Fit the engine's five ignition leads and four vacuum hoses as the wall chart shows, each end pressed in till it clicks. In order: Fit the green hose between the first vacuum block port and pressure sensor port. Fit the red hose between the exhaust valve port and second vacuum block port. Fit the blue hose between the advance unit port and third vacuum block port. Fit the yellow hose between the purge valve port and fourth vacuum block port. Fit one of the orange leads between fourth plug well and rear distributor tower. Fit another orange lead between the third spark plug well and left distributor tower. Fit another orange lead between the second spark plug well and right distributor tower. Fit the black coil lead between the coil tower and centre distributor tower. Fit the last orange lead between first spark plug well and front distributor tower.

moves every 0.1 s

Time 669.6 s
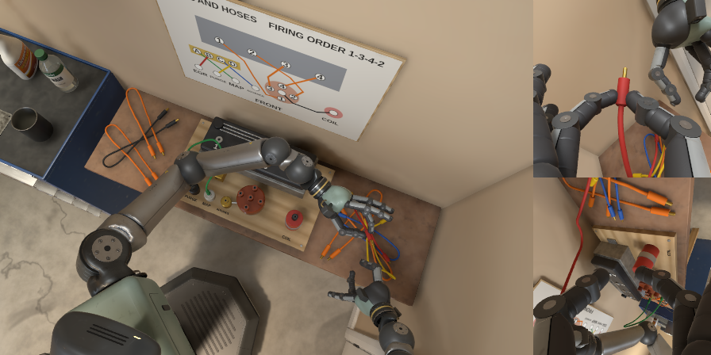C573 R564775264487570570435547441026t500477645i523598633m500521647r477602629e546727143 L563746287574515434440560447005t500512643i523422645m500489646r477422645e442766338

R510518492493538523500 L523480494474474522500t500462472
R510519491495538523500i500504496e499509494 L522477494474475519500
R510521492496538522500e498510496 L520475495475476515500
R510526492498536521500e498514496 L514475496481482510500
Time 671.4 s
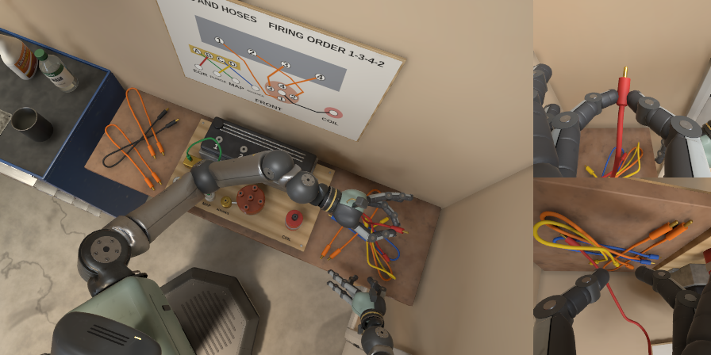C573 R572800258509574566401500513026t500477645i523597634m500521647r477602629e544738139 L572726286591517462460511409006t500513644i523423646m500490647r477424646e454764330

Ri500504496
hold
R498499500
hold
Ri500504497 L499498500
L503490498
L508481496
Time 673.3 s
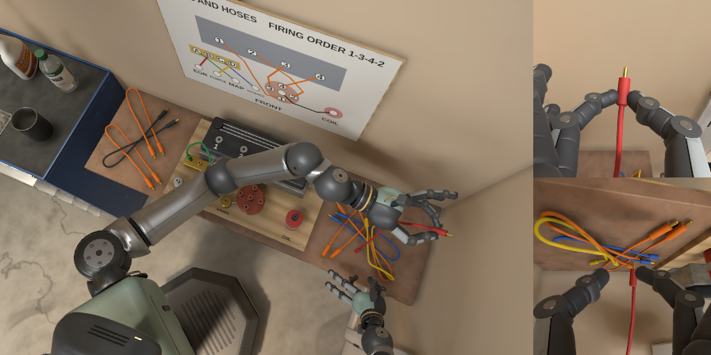C573 R572800258509574566401500513026t500477645i523603629m500521647r477602629e544738139 L586701281591517462460511409006t500513644i523423646m500490647r477424646e469740324

L494503502
L494506501
L495509501
L497510501
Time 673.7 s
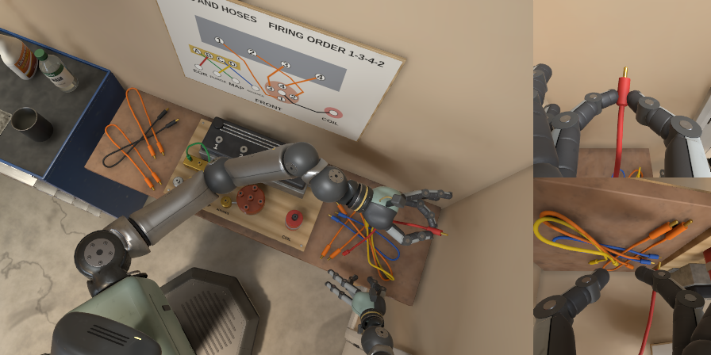C573 R572800258509574566401500513026t500477645i523603629m500521647r477602629e544738139 L584704282591517462460511409006t500513644i523423646m500490647r477424646e468743325

L498506501
hold
hold
hold
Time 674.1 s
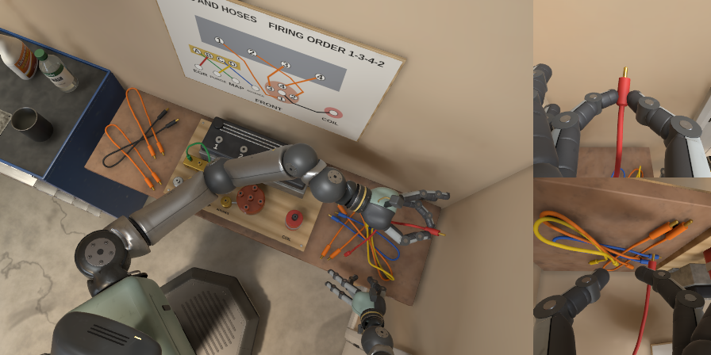C573 R572800258509574566401500513026t500477645i523603629m500521647r477602629e544738139 L584706282591517462460511409006t500513644i523423646m500490647r477424646e467745325

hold
hold
hold
hold
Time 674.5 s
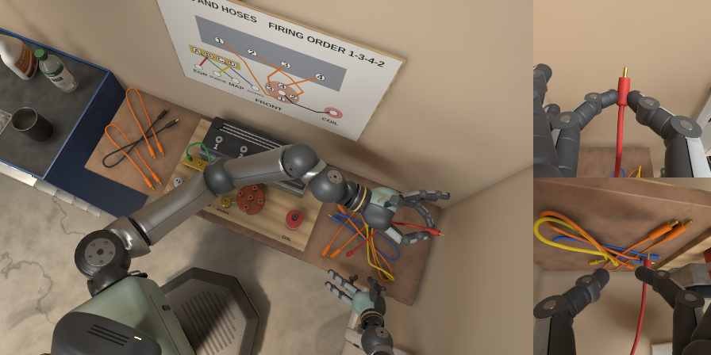C573 R572800258509574566401500513026t500477645i523603629m500521647r477602629e544738139 L584706282591517462460511409006t500513644i523423646m500490647r477424646e467745325

L498499500
hold
hold
hold
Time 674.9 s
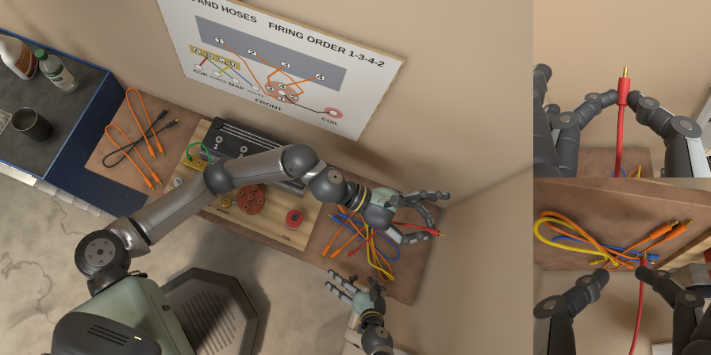C573 R572800258509574566401500513026t500477645i523603629m500521647r477602629e544738139 L584706282591517462460511409006t500513644i523423646m500490647r477424646e467745325

hold
hold
hold
hold
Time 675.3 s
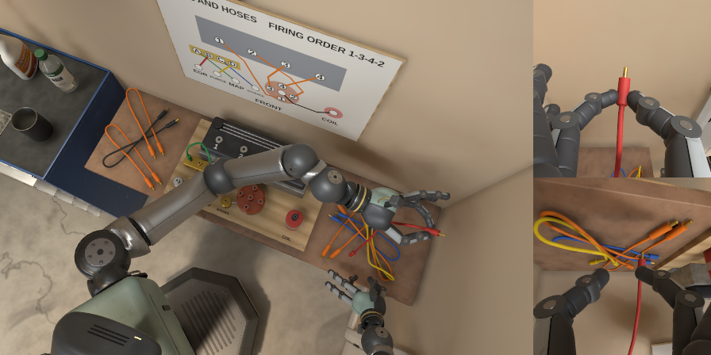C573 R572800258509574566401500513026t500477645i523603629m500521647r477602629e544738139 L584706282591517462460511409006t500513644i523423646m500490647r477424646e467745325

hold
hold
hold
hold
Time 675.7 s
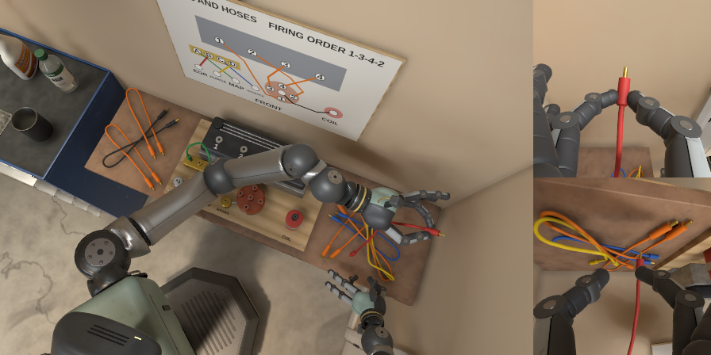C573 R572800258509574566401500513026t500477645i523603629m500521647r477602629e544738139 L584706282591517462460511409006t500513644i523423646m500490647r477424646e467745325

hold
hold
hold
hold
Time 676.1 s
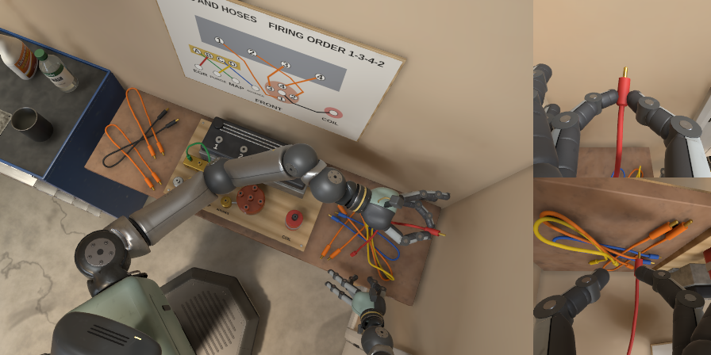C573 R572800258509574566401500513026t500477645i523603629m500521647r477602629e544738139 L584706282591517462460511409006t500513644i523423646m500490647r477424646e467745325

hold
hold
R490512500509501504500
R483524503517502508500
R485524512519502509500
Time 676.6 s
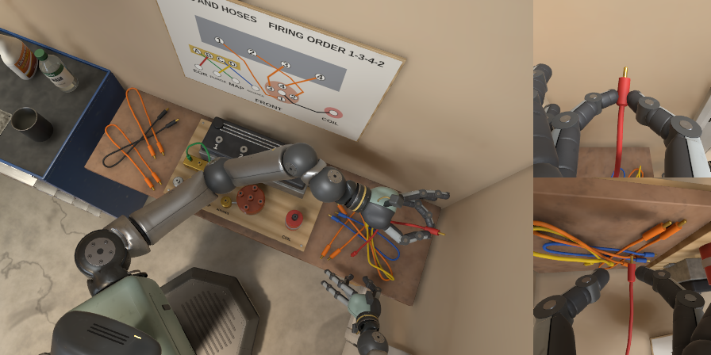C573 R569805259506567574401493514026t500477645i523603629m500521647r477602629e541744134 L584706282591517462460510409006t500513644i523423646m500490647r477424646e467745325

R492513525517501508500
R498504531510500504500
R501497532504500501500
R502493527
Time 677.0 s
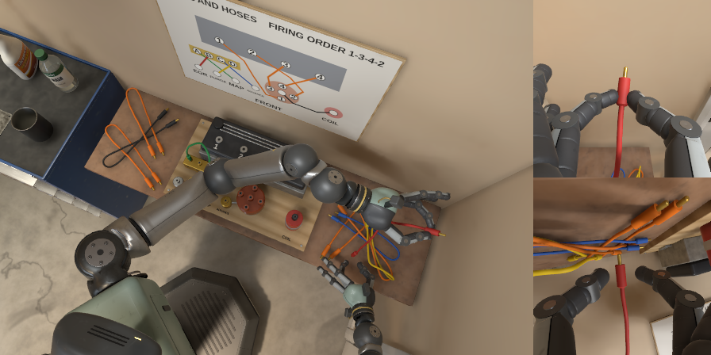C573 R568808271502554584402483513026t500477645i523603629m500521647r477602629e542751140 L584706282591517462460510409006t500513644i523423646m500490647r477424646e467745325

R501494519
R501496510
hold
R499499500
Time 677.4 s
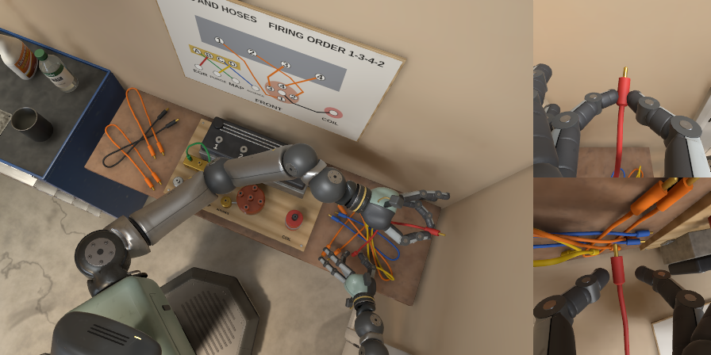C573 R569806276502554584402483513026t500477645i523603629m500521647r477602629e544752145 L584706282591517462460511409006t500513644i523423646m500490647r477424646e467745325

hold
hold
hold
R501499501500500498500t500504500m500495500
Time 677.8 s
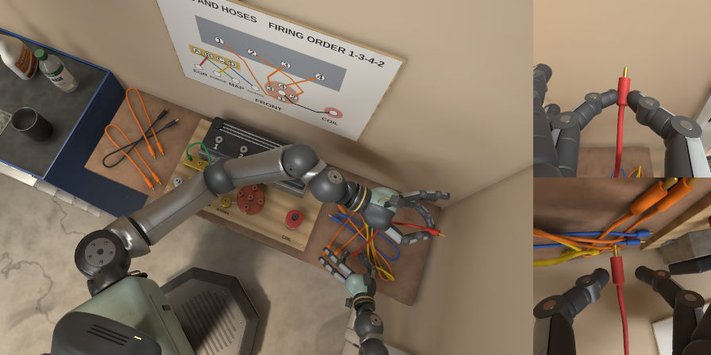C573 R569806276502554584402483513026t500477645i523603629m500521647r477602629e544752145 L584706282591517462460511409006t500513644i523423646m500490647r477424646e467745325

R502498502499500496500t500505500m500494500
R501498502t500505500m500494500
R500499501500500498500t500505500m500494500
Rt500505500m500494500
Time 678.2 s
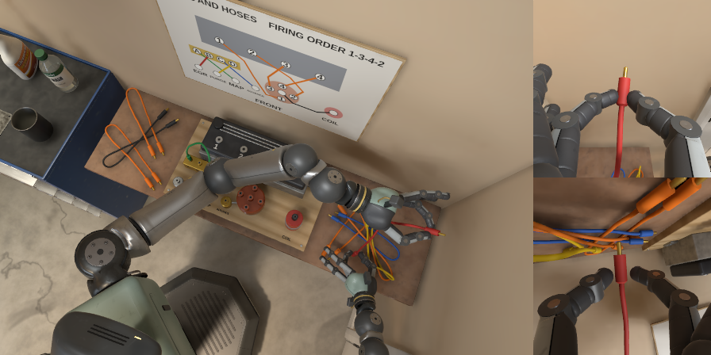C573 R570806277504554584402487513016t500482645i523603629m500515647r477602629e544751146 L584706282591517462460511409006t500513644i523423646m500490647r477424646e467745325

R499499499t500505500m500494500
Rt500505500m500494500
Rt500508497i500499501m500487494
Rt500524487i500494505m500464476r500496504
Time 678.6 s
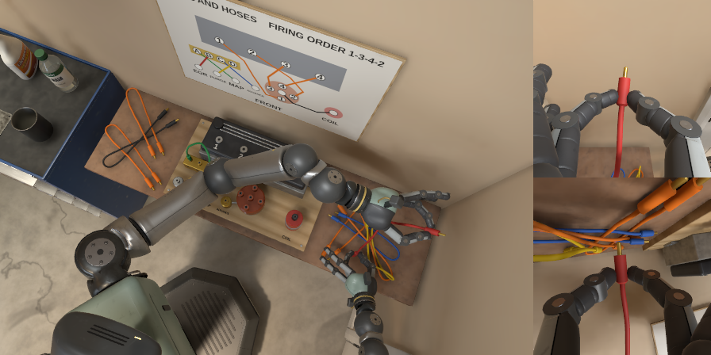C573 R570806277504554584402488513009t500485646i523603629m500512648r477602629e544752145 L584706282591517462460511409006t500513644i523423646m500490647r477424646e467745325

Rt500536474m500449453r500494505
Rt500540470i500494505m500447447
Ri500494505r500494505
Rt500538472i500494505r500494505
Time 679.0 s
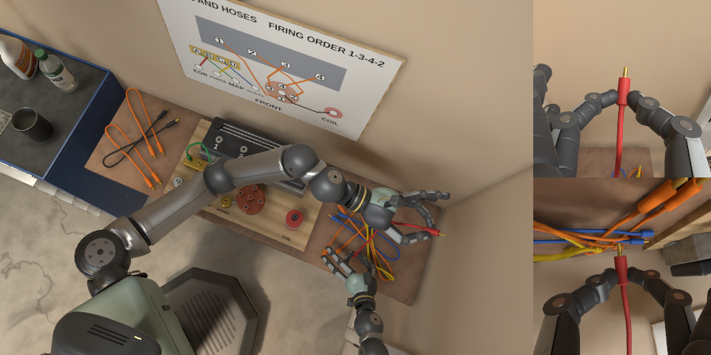C573 R570806277504554584402488513005t500488644i523596634m500511646r477596634e544752145 L584706282591517462460511409006t500513644i523423646m500490647r477424646e467745325

R498488500i500493505m500446447r500493505 L494504498511504497500
R498473500i500493504 L489511495526510494500
R496459499i500494504 L485514493535514491500
R492452497i500493504r500495503e503478495 L485514494537516490500t500477489i500499499m500535477r500499500e490484514
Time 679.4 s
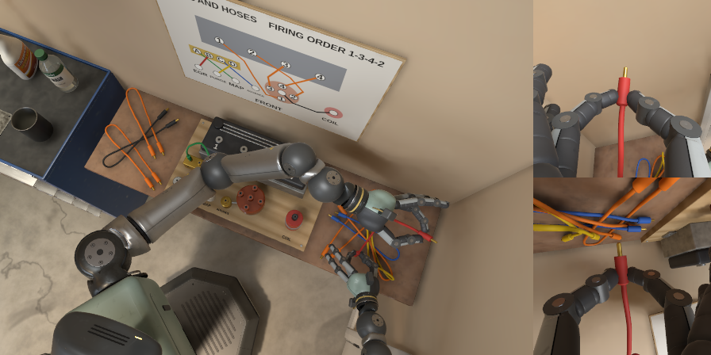C573 R569797276505554584402488513005t500488644i523588640m500511646r477589640e544748144 L581710280588523458452541423006t500513644i523423646m500490647r477424646e465742328

R481459490498496498500i500493504r500495503 L487512494536517489500t500473485m500540471
R469474481497492495500i500495503r500495503 L489511495535517489500t500469482m500545465
R465488478497490494500i500496502r500496502 L490512495534518488500t500466478m500549458
R467495480497491494500 L490511495534520487500t500463474m500552451
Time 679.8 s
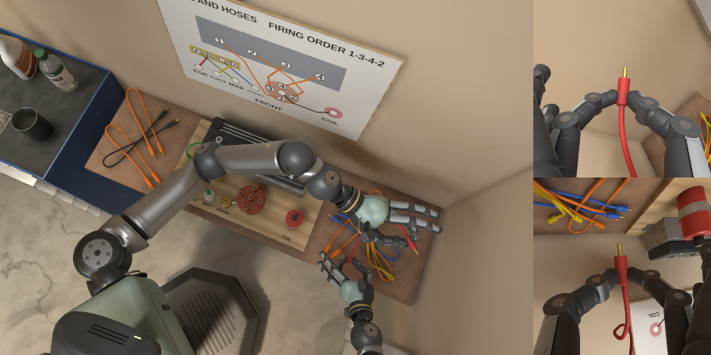C573 R558784269500557582400494505005t500488644i523582644m500511646r477584643e543740136 L576716277581533451449580469005t500512644i523422645m500490646r477423645e462735333

R478499488498494496500 L490511495533521487500t500462472m500553446
R490500496t500537473i500498500r500497501 L489511495533521486500
L489511495531522485500
Ri500498501r500497501 L489512495530523485500
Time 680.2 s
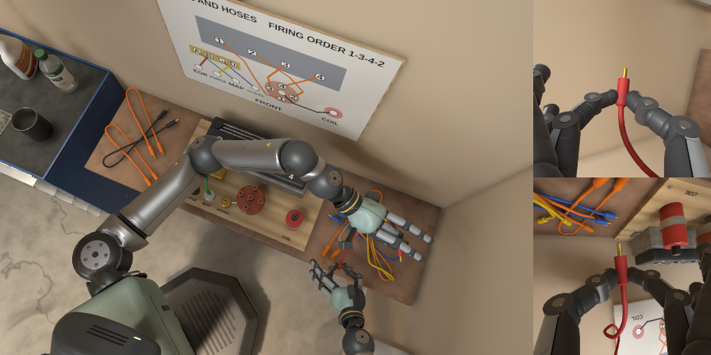C573 R553785266498558581400497499005t500488644i523579644m500511646r477581644e542740134 L572721275572542445467591525005t500512643i523422645m500489646r477423645e460729335

Rr500497501 L487514494530524484500
L485515492529524484500
L488511494520518489500
hold
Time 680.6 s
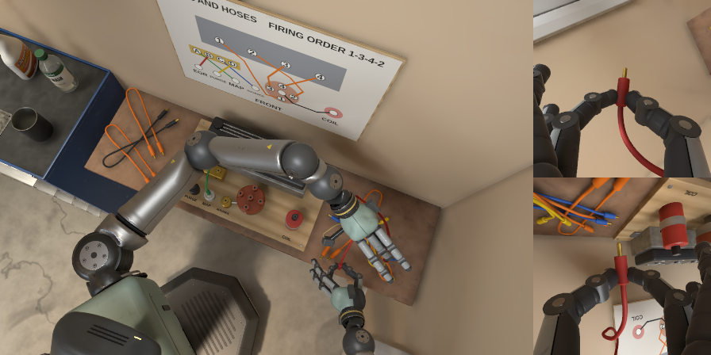C573 R553785266498558581400497499005t500488644i523578645m500511646r477578645e542740134 L567727272563550441500577564005t500512643i523422645m500489646r477423645e458725336

L498501500t500465476i500501501m500552451r500501500
L499500500500500500500t500470481i500505502m500547460r500504501
Lt500474486i500507503m500542469r500506502
Lt500480490m500536477r500505502
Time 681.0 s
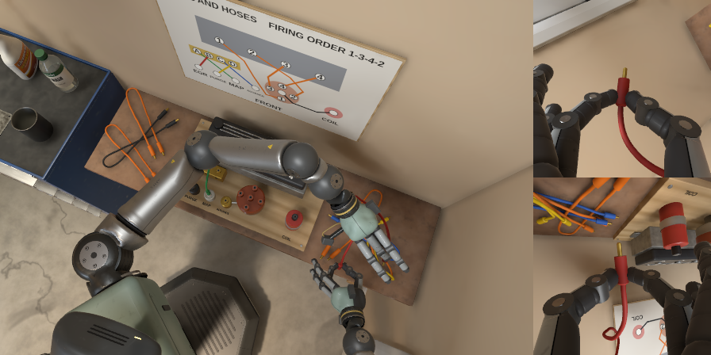C573 R553785266498558581400497499005t500488644i523578645m500511646r477578645e542740134 L567728272563550440501576565005t500512644i523426646m500489646r477426646e458724336

Lt500482492i500501501m500532480r500501501 B499501502
Li500498499r500498499 B494506508
R498499500 Li500496498r500496498 B487513517
B480521526
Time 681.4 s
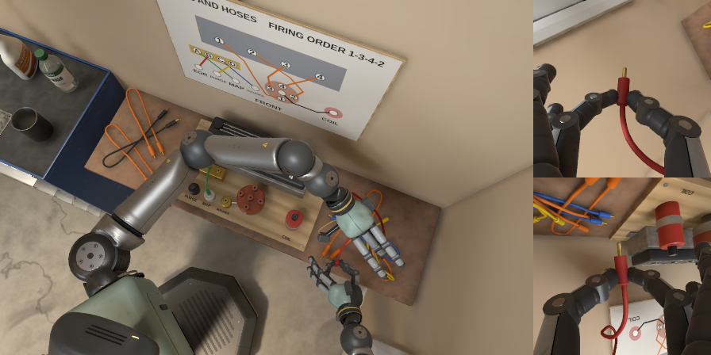C573 R549785270495558581400497497005t500488644i523578645m500511646r477578645e540740138 L563728275564551442499576565006t500513645i523426647m500490646r477426647e452724337

L492497503500500499500 B473528535
B466534543
Lt500480490i500498500m500531481r500498500 B461538550
B458541555
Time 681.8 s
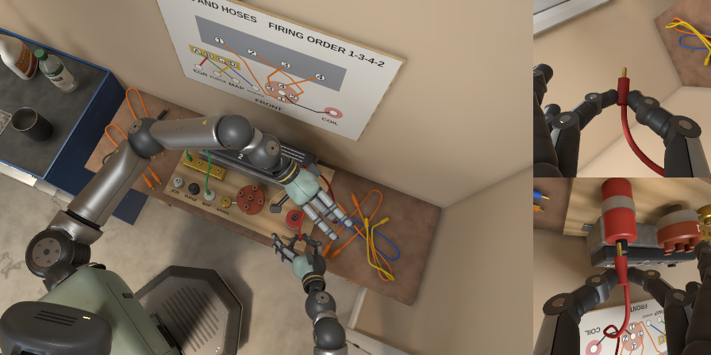C573 R520785291486558580401497484005t500488644i523578645m500511646r477578645e529740158 L533728298571550450492576565006t500513645i523424645m500490646r477424645e416725345

B455544559
B452547562
B450548563
B451547563
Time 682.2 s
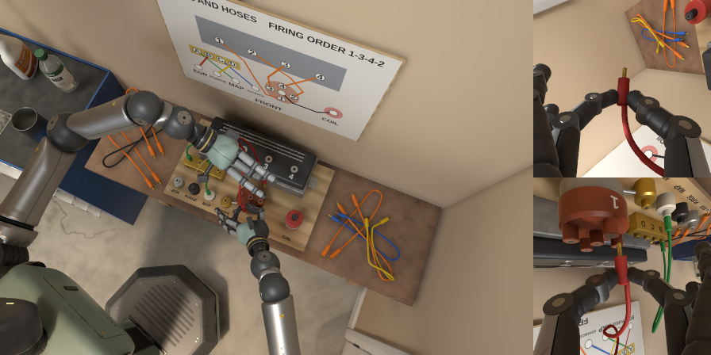C573 R476785313471558576406497467005t500488644i523578645m500511646r477578645e509740184 L488728323579550464480576562006t500513645i523422646m500490646r477422645e364725348

B453545561
L501499498 B456543558
B459539552
B464534546
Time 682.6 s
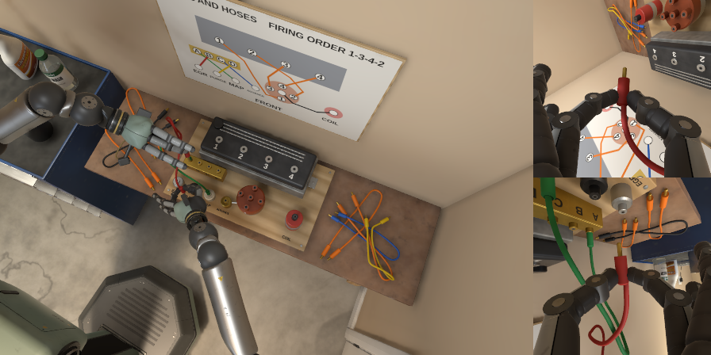C573 R430784327459558570413497451005t500488644i523578645m500511646r477578645e485740206 L439728339584550479470576557006t500513645i523422646m500490646r477422646e314724341

B471529539
Rm500446446 B477524531
Rt500538472m500446447 B484517522
B490510513
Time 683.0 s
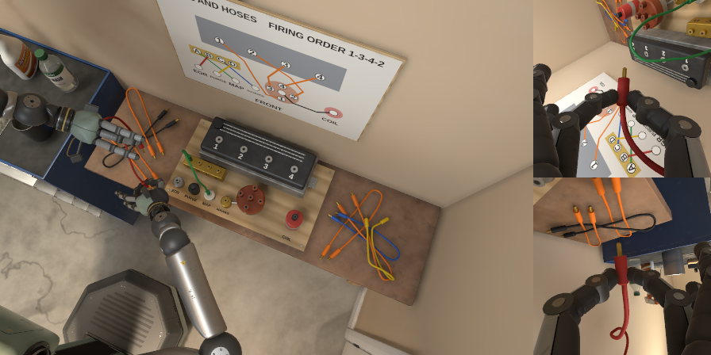C573 R404784331452558565418497443005t500488644i523578645m500511646r477578645e471740216 L412728344586550487464576554006t500513645i523422646m500490646r477422646e288725334

hold
hold
hold
hold
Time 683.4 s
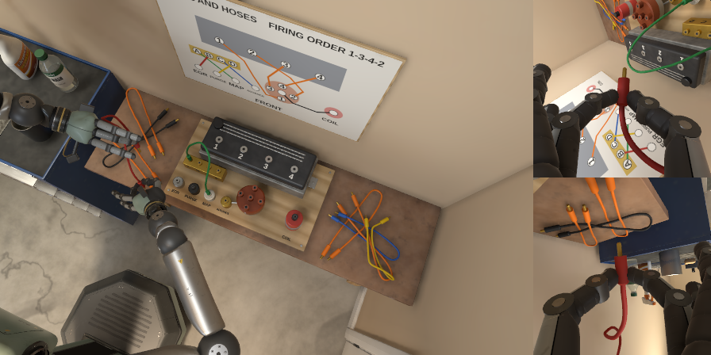C573 R403785331451558565419497442005t500488644i523578645m500511646r477578645e470740216 L412728344586550487463576554006t500513645i523422646m500490646r477422646e286725333

hold
hold
hold
hold
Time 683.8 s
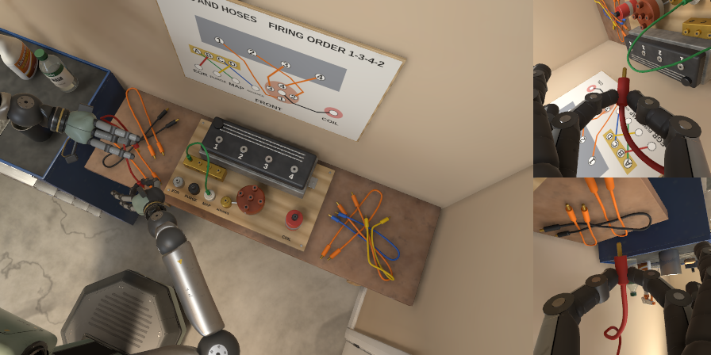C573 R402784331451558565419497442005t500488644i523578645m500511646r477578645e470740216 L411728344586550488464576554006t500513645i523422646m500490646r477422646e285724333

hold
hold
hold
hold
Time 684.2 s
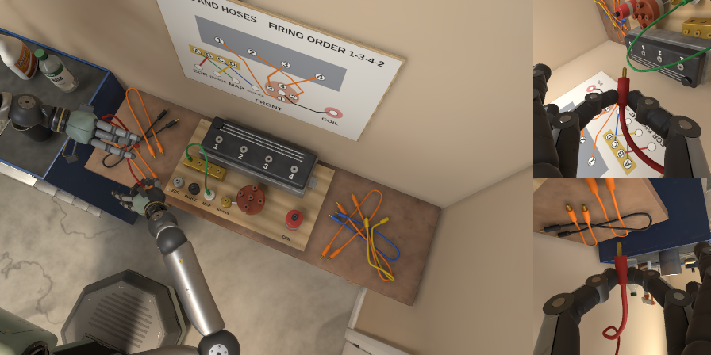C573 R403785331451558565419497442005t500488644i523578645m500511646r477578645e470740216 L411728344586550488463576554006t500513645i523422646m500490646r477422646e285724333

hold
hold
hold
hold
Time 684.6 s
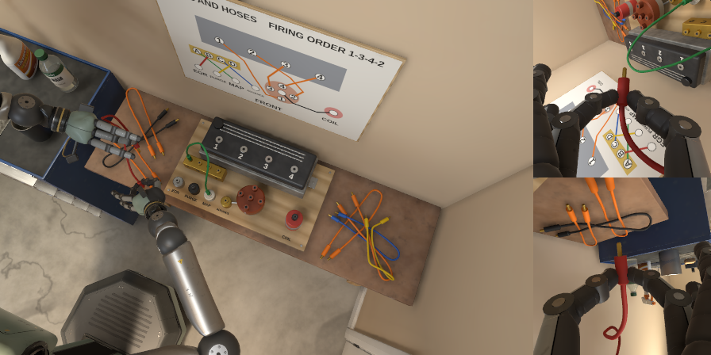C573 R403785331451558565419497442005t500488644i523578645m500511646r477578645e470740216 L411728344586550488463576554006t500513645i523422646m500490646r477422646e285724333

hold
R501484500500502500500 L497499511503501500500
R503469502499505499500 L496498525506502501500
R504457503499507499500 L494497540509503501500
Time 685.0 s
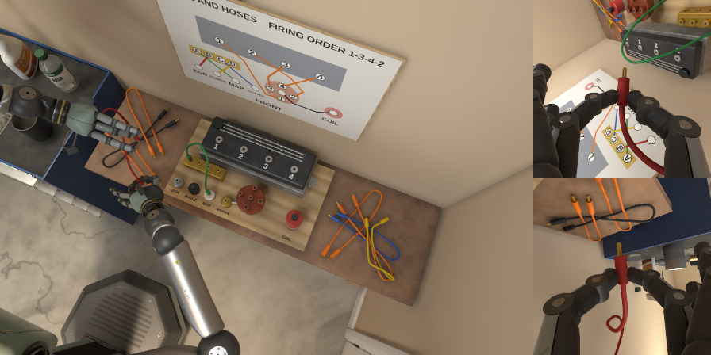C573 R404776332455559567416497446005t500488644i523578645m500511646r477578645e470737216 L410727351585551489464572559006t500513645i523422646m500490646r477422646e286722333

R505451504499509499500 L492498551512503501500
R508446506499511499500 L487507560515504502500
R511446509498513499500e496473514 L482518561517505503500
R520452514499514499500e495473516 L478530553519506503500t500476487m500536476
